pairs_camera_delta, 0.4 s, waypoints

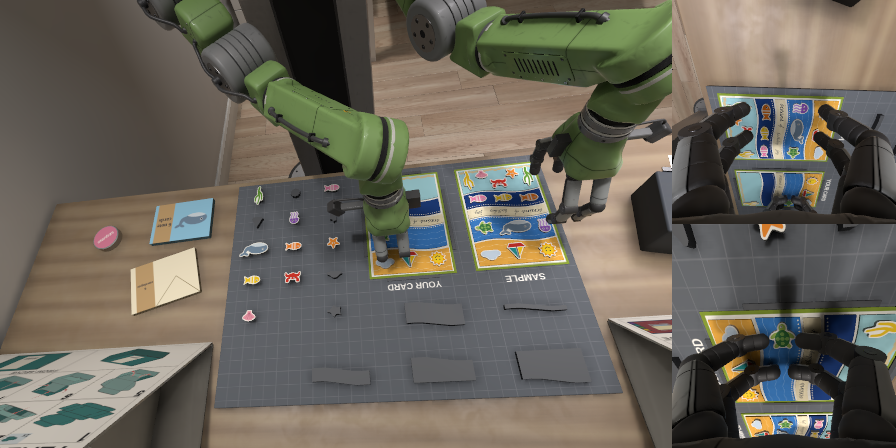R 103 22 662, 23 46 86, -3 -88 47, 25, tips 19 -22 130, 18 19 130, -18 11 127, -18 -12 127. L 353 -53 580, 15 46 88, 3 88 -47, 76, tips 18 46 147, 18 -46 147, -18 -46 147, -18 46 147. Base. Camera 1415, -15 -46 -88

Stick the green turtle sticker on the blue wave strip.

R: position x=-1 y=+0 z=-1 rotation rx=+0.1 ry=+0.1 rz=-0.1 grip=+13 thumb thumb_x=+0 thumb_y=-4 thumb_z=+1 index index_x=+0 index_y=+8 index_z=+1 middle middle_x=+0 middle_y=+10 middle_z=+3 ring ring_x=+0 ring_y=-9 ring_z=+3 | L: position x=+0 y=+0 z=+0 grip=+1 thumb thumb_x=+0 thumb_y=+0 thumb_z=+0 index index_x=+0 index_y=-1 index_z=+0 middle middle_x=+0 middle_y=-1 middle_z=+0 ring ring_x=+0 ring_y=+0 ring_z=+0 | base forward=+0 left=+0 turn_left=+0.0
